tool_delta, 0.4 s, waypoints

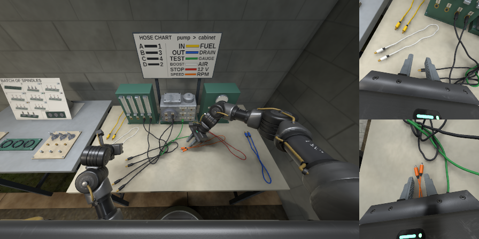R 62 656 392, -52 83 -21, -38 0 93, 27. L -342 579 323, -18 77 62, 98 8 18, 31. Base. Head 0 48. Camera 718, 0 74 67, 100 0 0

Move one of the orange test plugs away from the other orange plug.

R518491511501501500500 L500500500 B500500500
